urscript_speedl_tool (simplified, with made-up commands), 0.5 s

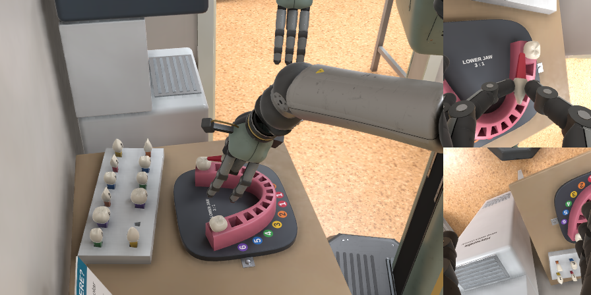R 153 519 1006, 0 100 0, -12 0 -99, 126, tips 0 -75 145, 23 74 147, 0 74 147, -23 74 147. L 22 651 772, -36 83 43, 10 -43 90, 9, tips 0 17 145, 23 -76 146, 0 -10 146, -23 -76 146. Camera 790, 1 63 78, 100 -2 0

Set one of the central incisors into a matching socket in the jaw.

right: speedl(in_tool([0.000, 0.000, 0.000, 0.00, 0.00, 0.00]), a=5)
right: rq_move(0)
right: set_thumb([0.000, 0.000, 0.000])
right: set_index([0.000, 0.000, 0.000])
right: set_middle([0.000, 0.000, 0.000])
right: set_ring([0.000, 0.000, 0.000])
left: speedl(in_tool([-0.067, -0.007, -0.029, -0.27, -0.24, -1.49]), a=5)
left: rq_move(255)
left: set_thumb([0.000, -0.020, -0.012])
left: set_index([0.000, 0.000, 0.000])
left: set_middle([0.000, 0.028, -0.023])
left: set_ring([0.000, -0.002, 0.000])
